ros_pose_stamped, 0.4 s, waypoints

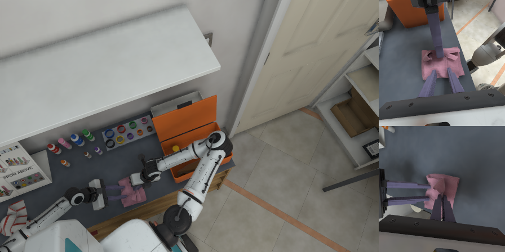R 328 -178 30, 17 44 -88, -32 -82 -47, 4. L 356 -114 23, -21 -54 -82, -93 36 0, 35. Base. Camera -14 -242 1281, 31 -26 -91, -65 -76 -1
right_pose: {position: {x: 0.3281, y: -0.1775, z: 0.0297}, orientation: {x: -0.953, y: 0.181, z: -0.043, w: 0.239}}
right_gripper: {position: 0.0043}
left_pose: {position: {x: 0.3555, y: -0.1140, z: 0.0226}, orientation: {x: 0.538, y: -0.787, z: 0.172, w: 0.249}}
left_gripper: {position: 0.0351}
base: {forward: 0.0000, left: 0.0000, turn_left: 0.000}

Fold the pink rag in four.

right_pose: {position: {x: 0.3284, y: -0.1777, z: 0.0296}, orientation: {x: -0.953, y: 0.181, z: -0.043, w: 0.239}}
right_gripper: {position: 0.0063}
left_pose: {position: {x: 0.3549, y: -0.1141, z: 0.0157}, orientation: {x: 0.539, y: -0.787, z: 0.169, w: 0.249}}
